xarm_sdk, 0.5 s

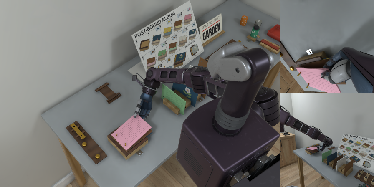R 476 -3 873, -54 83 -12, 11 -7 -99, 0, tips 12 33 104, 17 46 105, 3 45 105, -10 43 102, -23 43 92. Base. Camera -155 359 1895, 55 -34 -77, -53 -85 0
arm.set_servo_cartesian([476.4, -3.2, 873.1, -96.7, -3.1, 33.2])
arm.set_gripper_position(0)
arm.move_thumb(12.1, 33.1, 104.1)
arm.move_index(16.6, 45.9, 105.2)
arm.move_middle(2.8, 44.9, 104.6)
arm.move_ring(-10.2, 43.2, 102.1)
arm.move_little(-23.1, 42.9, 91.6)
base.move(0.0, 0.0, 0.0)

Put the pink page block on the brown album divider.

arm.set_servo_cartesian([481.6, -37.9, 866.0, -100.7, -5.8, 34.1])
arm.set_gripper_position(155)
arm.move_thumb(12.3, 25.8, 104.4)
arm.move_index(17.8, 54.0, 105.3)
arm.move_middle(2.4, 53.2, 104.7)
arm.move_ring(-10.0, 52.5, 102.3)
arm.move_little(-23.4, 54.0, 91.6)
